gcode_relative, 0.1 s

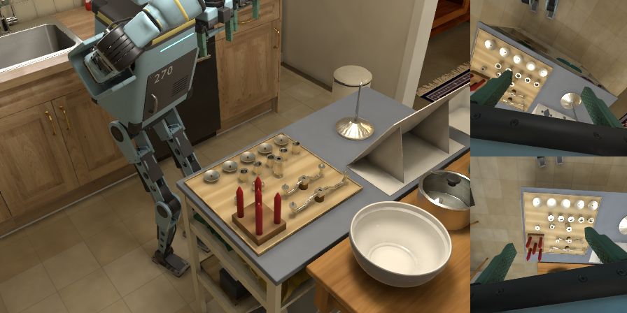R 416 -113 491, 0 0 -100, 0 100 0, 110. L 339 134 457, 0 0 -100, 0 100 0, 110. Base. Camera 1216 -1062 1077, -48 61 -63, 80 60 -4

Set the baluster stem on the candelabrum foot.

M100 (base) 3.2 -1.7 -2.7
